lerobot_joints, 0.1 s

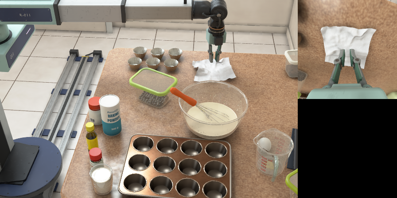R joints -3 91 244 244 0 -91 77, 996 50 960, 0 0 -100, 96 28 0, 14. Torso joints 690. Base. Camera 933 -1505 1988, -11 77 -63, 99 12 -3
{"j1.pos": -3.0, "j2.pos": 90.5, "j3.pos": 243.9, "j4.pos": 243.9, "j5.pos": 0.1, "j6.pos": -90.6, "j7.pos": 76.5, "grip.pos": 15, "t1.pos": 689.7, "forward.pos": 0.0, "left.pos": 0.0, "turn_left.pos": 0.0}

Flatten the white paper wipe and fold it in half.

{"j1.pos": -3.2, "j2.pos": 89.7, "j3.pos": 244.7, "j4.pos": 244.7, "j5.pos": 0.1, "j6.pos": -89.8, "j7.pos": 84.7, "grip.pos": 15, "t1.pos": 689.6, "forward.pos": 0.0, "left.pos": 0.0, "turn_left.pos": 0.0}
